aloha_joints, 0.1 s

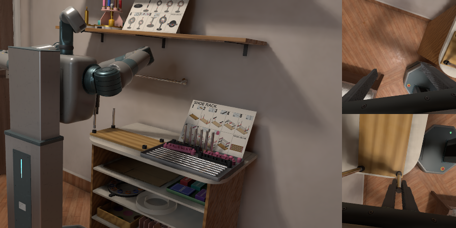R joints 105 -10 -107 96 -76 70 14, 449 187 151, 0 0 -100, -100 5 0, 15. L joints 92 84 -74 123 -80 105 -117, 419 482 260, 0 0 -100, 39 -92 0, 128. Torso joints 665. Base. Camera -956 -1132 602, 85 47 -22, 50 -86 8
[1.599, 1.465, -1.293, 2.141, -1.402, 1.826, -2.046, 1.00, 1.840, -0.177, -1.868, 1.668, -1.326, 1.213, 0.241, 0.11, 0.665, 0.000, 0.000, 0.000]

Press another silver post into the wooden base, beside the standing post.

[1.599, 1.465, -1.293, 2.141, -1.402, 1.826, -2.046, 1.00, 1.808, -0.188, -1.898, 1.660, -1.357, 1.190, 0.258, 0.00, 0.665, 0.000, 0.000, 0.000]
